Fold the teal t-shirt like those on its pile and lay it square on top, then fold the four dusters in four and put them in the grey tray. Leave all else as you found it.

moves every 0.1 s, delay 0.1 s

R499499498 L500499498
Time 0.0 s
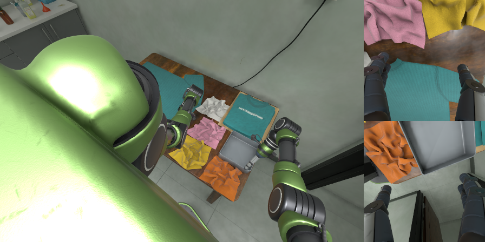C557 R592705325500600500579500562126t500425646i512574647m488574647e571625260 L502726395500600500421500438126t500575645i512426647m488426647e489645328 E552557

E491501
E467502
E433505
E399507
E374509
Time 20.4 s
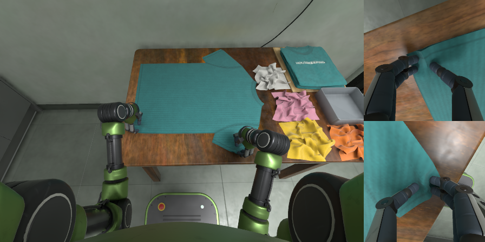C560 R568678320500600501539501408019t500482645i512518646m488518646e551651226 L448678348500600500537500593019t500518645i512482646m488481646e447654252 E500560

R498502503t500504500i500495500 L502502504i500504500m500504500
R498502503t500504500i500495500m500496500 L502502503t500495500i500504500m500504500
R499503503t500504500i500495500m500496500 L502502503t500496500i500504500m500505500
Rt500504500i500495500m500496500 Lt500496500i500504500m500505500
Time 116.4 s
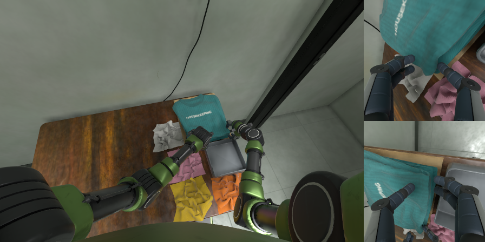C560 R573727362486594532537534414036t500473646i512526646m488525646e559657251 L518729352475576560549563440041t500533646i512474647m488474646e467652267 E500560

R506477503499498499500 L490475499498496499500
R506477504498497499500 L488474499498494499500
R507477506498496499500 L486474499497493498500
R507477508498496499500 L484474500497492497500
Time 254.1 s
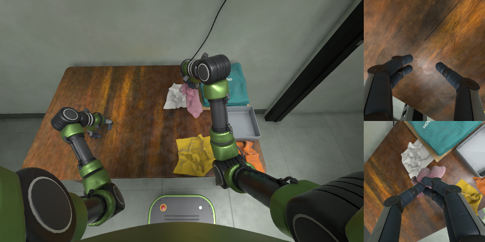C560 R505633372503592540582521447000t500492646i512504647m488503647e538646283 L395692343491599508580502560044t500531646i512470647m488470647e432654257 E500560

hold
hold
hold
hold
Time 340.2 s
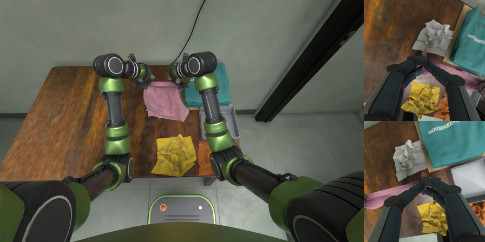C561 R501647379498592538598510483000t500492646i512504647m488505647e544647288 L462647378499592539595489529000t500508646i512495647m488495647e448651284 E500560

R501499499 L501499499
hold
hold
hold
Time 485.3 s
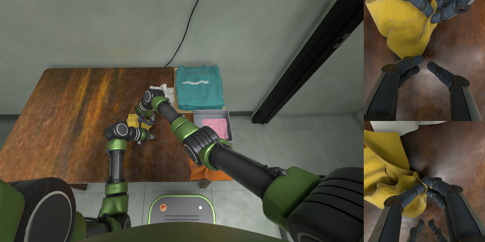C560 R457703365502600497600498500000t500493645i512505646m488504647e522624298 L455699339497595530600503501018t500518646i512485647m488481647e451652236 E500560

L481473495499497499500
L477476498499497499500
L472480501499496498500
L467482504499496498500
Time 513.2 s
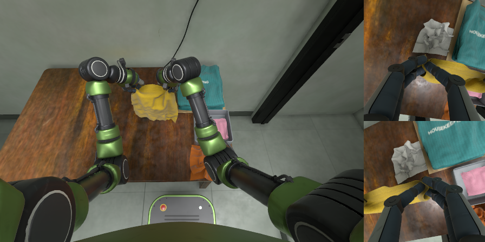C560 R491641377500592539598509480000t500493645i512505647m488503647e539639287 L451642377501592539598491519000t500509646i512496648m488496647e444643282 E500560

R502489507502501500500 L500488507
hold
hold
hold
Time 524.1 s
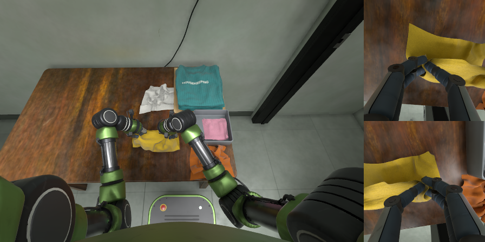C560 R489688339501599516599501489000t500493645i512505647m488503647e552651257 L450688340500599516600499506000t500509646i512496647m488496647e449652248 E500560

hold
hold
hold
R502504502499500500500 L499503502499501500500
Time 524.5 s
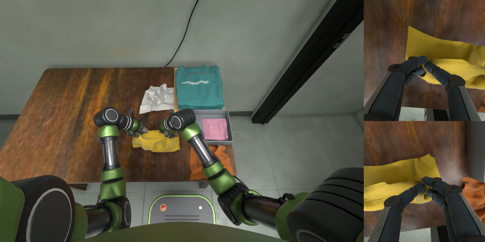C560 R489689340502599516599500489000t500493645i512505647m488503647e551651258 L450689341499599516600500505000t500509646i512496647m488496647e449652248 E500560

R502507505 L500506506498501500500
R502511509498499500500 L500510510497501500500
R503514511497499500500 L500514513497502501500
R503517512496498500500 L500517513496503501500
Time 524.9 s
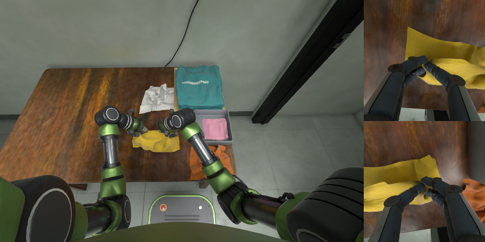C560 R489690342502599515599500489000t500493645i512505647m488503647e551650259 L450690342500599515600499504000t500509646i512496647m488496647e449652250 E500560

R503518512496498500500 L500518513496504501500
R503519511496497499500 L500518512496504501500
R503520509496497499500 L500519510497504501500
R503521508496496499500 L501520509497505501500
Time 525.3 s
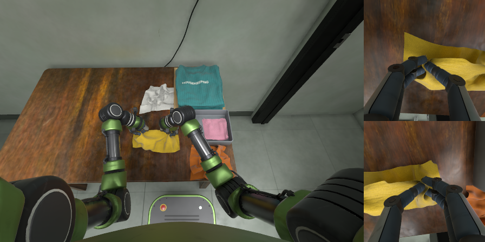C560 R490695345501599511600500491000t500493645i512505647m488503647e549649263 L450696346500599511600500501000t500509646i512496647m488496647e448651256 E500560

R503521507497495499500 L501520507497507501500
R503519505497495499500 L501518506497507501500
R503515503498495499500 L500515504498506501500
R502510501 L500510502499504501500
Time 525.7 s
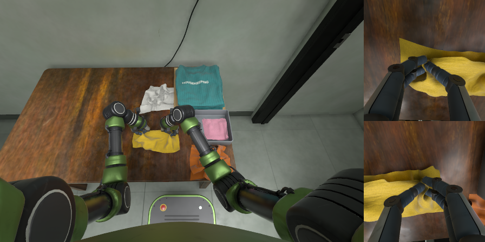C560 R490702348502600507600498496000t500493645i512505647m488503647e548648267 L450702349499600507600501495000t500509646i512496647m488496647e447650261 E500560

hold
R502503499500499500500
hold
hold
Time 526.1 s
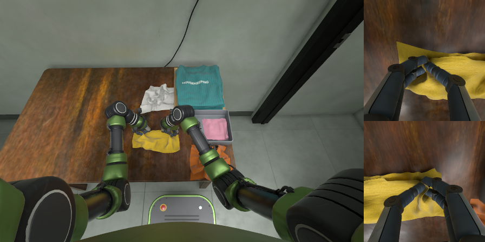C560 R490704348502600506600498499000t500493645i512505647m488503647e547648268 L450704350499600506600501492000t500509646i512496647m488496647e447650262 E500560

hold
R502503501500497500500 L500503501500505500500
R502505503499494500500 L500506503499510500500
R502507504497492500500 L500508504498513501500
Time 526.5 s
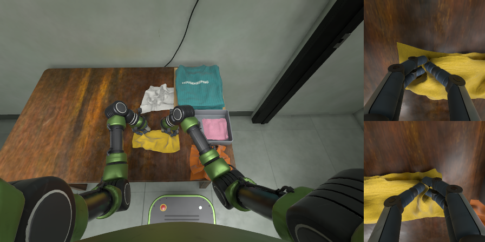C560 R490705349502600506600498502000t500493645i512505647m488503647e547648269 L450705350499600506599501488000t500509646i512496647m488496647e447650264 E500560

R502507505495492500500 L499507505496512501500
R502506503496494500500 L499505503496509501500
Rt500512495
hold
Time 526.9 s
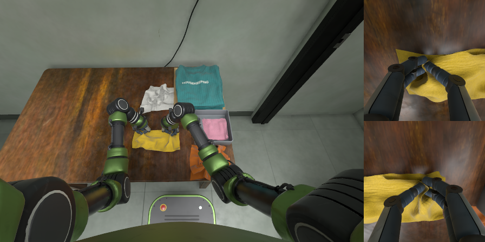C560 R490706350501600503600498509000t500493645i512505647m488503647e546646273 L450706352499600503597501477000t500509646i512496647m488496647e446649269 E500560

hold
hold
R503501499m500491496 L498503499t500488494
R504501499t500503497i500500498m500500498 L497503500t500496497i500501498m500500498
R506501499t500487500i500515500m500516500 L496503500t500512500i500484500m500484500
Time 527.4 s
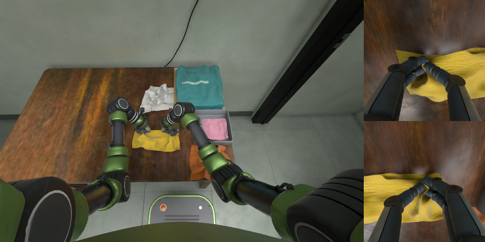C560 R490706351501600502600498509000t500493646i512505647m488503647e546646274 L450706352499600503597501476000t500509646i512497647m488496647e446648269 E500560

R507501499t500476500i500526500m500526500 L495502500t500523500i500476500m500478500
R506501499t500475500i500525500 L495502500t500525501i500476500m500475501
R505500499i500517500m500520500 L496500500t500520500i500480500m500482501
R505500499t500490500i500507500m500515499 L496500499501500500500t500513499m500490500
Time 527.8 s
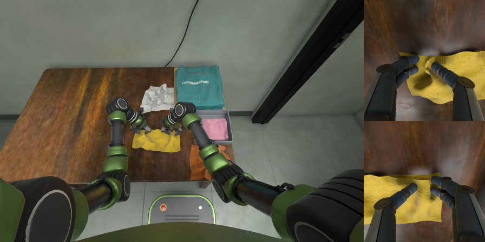C560 R492706350502600502600498509038t500471645i512528647m488524647e546646273 L449707352499600502597501477036t500529645i512475647m488475647e446648269 E500560

R505500499501500500500t500497500m500512499 L497500499t500509500i500495500m500494500
R505500499m500509499 L496500500t500506500m500495500
R505500499i500499500m500502500 L496500500501500500500i500501500m500499500
R505500500501500500500t500505499i500496499m500494500 L496500500t500495499i500504499m500504499
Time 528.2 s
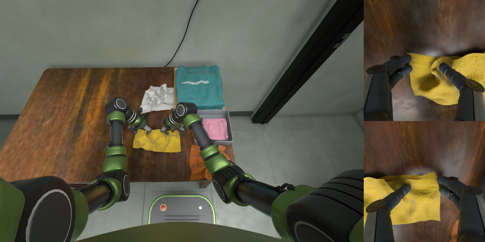C560 R493707350502600503600498509052t500465645i512532647m488537646e547647272 L447707352499600503597502477052t500538645i512468647m488469646e446648269 E500560

R505500500502500500500t500511498i500492498m500488499 L496500500502500500500t500488498i500508498m500509498
R505500500t500515497i500489498m500485499 L496499500t500482497i500512497m500513497
R505499499502500500500t500499501i500500501m500500501 L496499500502500500500t500501501i500500501m500499501
R505499499502500500500t500502501i500497501m500499501 L496499500502500499500t500499501i500502501m500501501
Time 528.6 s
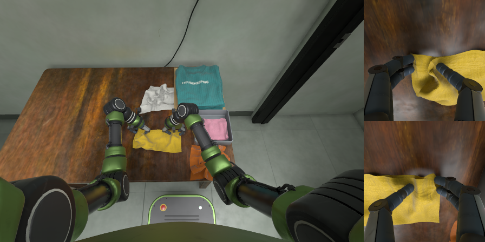C560 R495707351502600504600498509032t500476643i512524645m488526645e548647271 L446707352499600505597502477033t500526643i512476645m488477644e445648269 E500560

R505499499502500500500t500504500i500496500m500497500 L496499500503500499500t500496500i500504500m500503500
R505500499503500500500t500505500i500495500m500496500 L496499500t500495500i500505500m500504500
R505498499t500502500i500497500 L497498500503500500500t500498500i500503500
R505494499503500500500t500501500 L496493500503500500500
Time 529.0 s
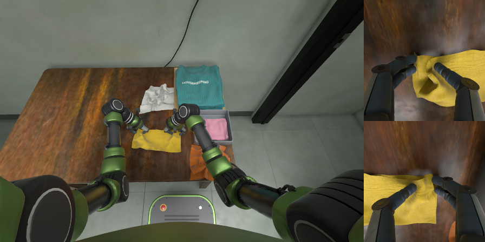C560 R496707351501600507600498509030t500476645i512521646m488525646e549648269 L445707353500600507597501477032t500527645i512479646m488479645e445649268 E500560

R506488500503500500500 L496488500503500500500
R507481500503500500500t500502500 L494481500503500499500t500498500
R508475499503500500500t500502500m500501500 L493475500503500499500t500498500i500499500
R507470499504500500500t500493500i500512501m500507501 L494469500503500499500t500503500i500489501m500489501
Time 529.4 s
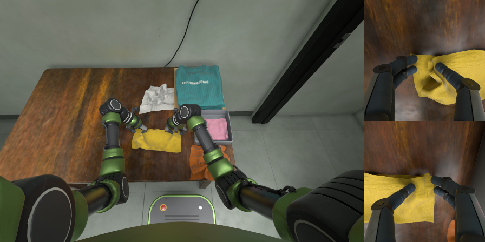C560 R497704351501600510600498509032t500473645i512520646m488525646e550648268 L444704353501599510597501477035t500531645i512479646m488479646e445649267 E500560

R505467499504500500500t500493499 L496466500503500500500
R503474499t500495499m500506500 L498473499503500500500
R501484499 Li500496500
hold
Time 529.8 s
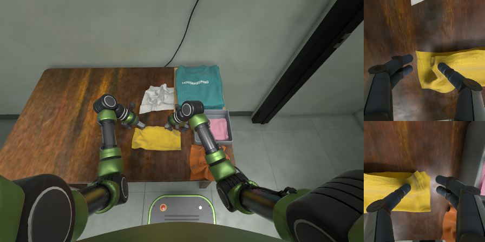C560 R499695351501599514600498509050t500464645i512531647m488531647e551649266 L442695353502599513597501477048t500535646i512469647m488469647e444649267 E500560

Rt500502500 Lt500498500
hold
R501499499t500503500
Rt500503500 Lt500498500
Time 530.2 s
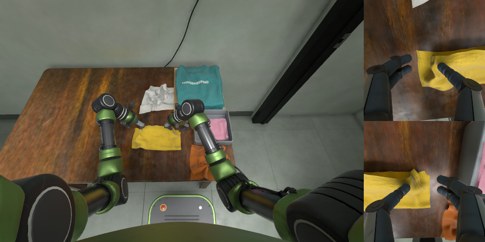C560 R499693351501599514600498509051t500464645i512532647m488532646e550649266 L442693353502599514597502477049t500534646i512468647m488468647e444649266 E500560

Rt500504500 L501499499
Lt500497500
Rt500504499
hold
Rt500504499
Lt500496499
Rt500504500
R501502499 L500501499
R501504499499500500500t500505500 L500504499499499501500t500496499
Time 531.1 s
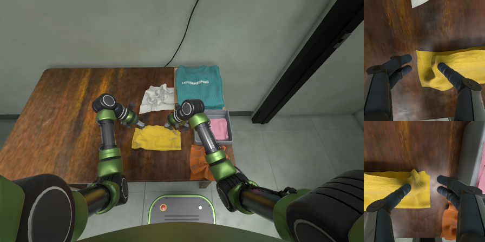C560 R499693351501599514600498509049t500466645i512532647m488532646e551649266 L442693353502599514597501477049t500534646i512468647m488468647e444649266 E500560

R501507499 L501507499499498501500
R501509499 L502509499498498501500t500495499
R501510499499500500500 L503509499498498500500
R501510498498500500500 L503510498498498500500
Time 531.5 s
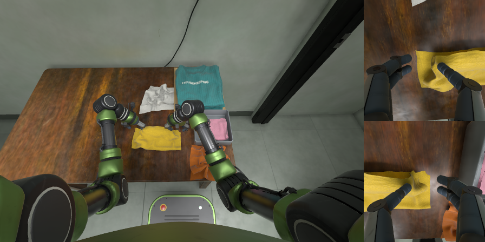C560 R499695351501599513600498509049t500466646i512532647m488532646e550649266 L442695353501599513598502478049t500534645i512468647m488468647e445649266 E500560

R500509498 L504509498498497500500
R499509498498500500500 L506510498
R498509499 L507509498499497501500
R498509499498500499500 L508509498499498501500
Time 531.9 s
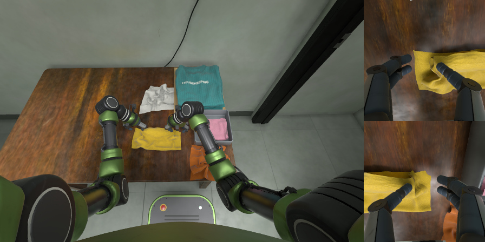C560 R498699350501599511600498509047t500468646i512532647m488532646e550649267 L444699353501599511598501481046t500531645i512468647m488468647e445649266 E500560

R497508499 L509508498498498501500t500499500
R497507498498500500500t500498500 L510508498498498500500t500502501
R497507498t500497500 L510506498t500503501
R497505498 L508505499499498500500
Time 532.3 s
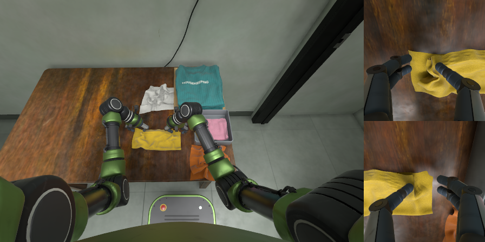C560 R497701350501600509600498509046t500469645i512532647m488532646e550648268 L446702353500600509599502483046t500531645i512468647m488468647e446649266 E500560

Rt500498500 Lt500502500
L503501499
hold
hold
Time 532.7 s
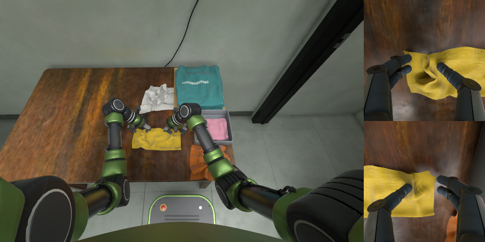C560 R497702350501600508600498509048t500467645i512532647m488532646e549648268 L448703352500600508599502485048t500533645i512468647m488468647e446649265 E500560

hold
R500498499 L502498499
R498497499 L503496499500499500500
R497495499 L504494499500498500500
R497493499 L504493499500497500500
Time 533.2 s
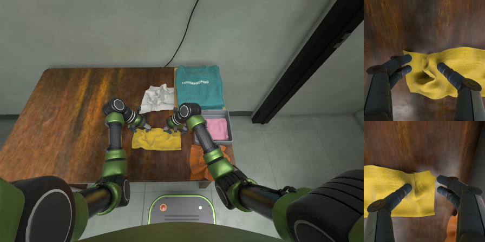C560 R496702350501600508600498509048t500467645i512532647m488532646e549648268 L448702352500600508599501485048t500533645i512468647m488468647e446649265 E500560

R498491499 L504491499501497500500
R498489499 L503489499501497500500
R499487499501500500500 L502487499502497500500
R499485499502500500500 L501486499502497500500
